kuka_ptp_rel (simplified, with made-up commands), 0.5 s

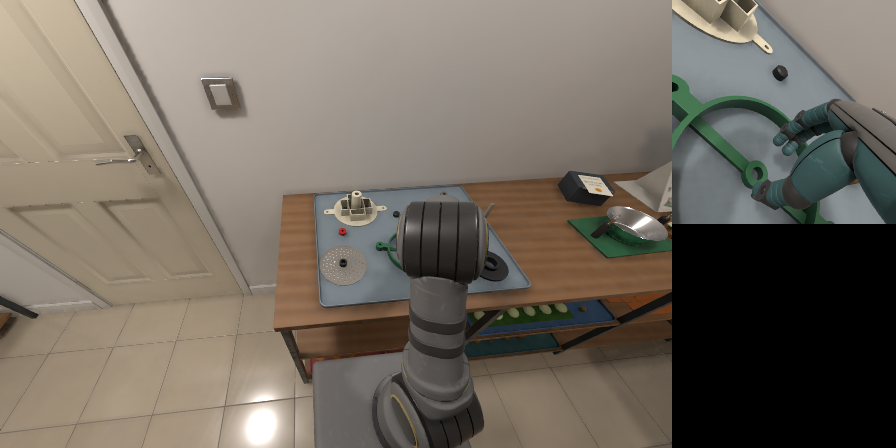R joints -17 23 -43 122 83 18 -80, 476 -147 47, 0 0 -100, 97 -26 0, 38, tips 13 14 105, 20 65 105, 6 65 106. Torso joints 488. Base. Head -6 47. Camera 19 151 660, 68 -7 -73, -10 -99 0

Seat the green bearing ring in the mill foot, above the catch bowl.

PTP_REL {A1 2.41, A2 4.44, A3 2.50, A4 0.21, A5 14.65, A6 0.93, A7 -13.29}
GRIP(37.0)
SET_thumb({thumb_x 0.0, thumb_y 2.5, thumb_z 0.0})
SET_index({index_x 0.0, index_y -1.5, index_z 0.0})
SET_middle({middle_x 0.0, middle_y -2.1, middle_z 0.0})
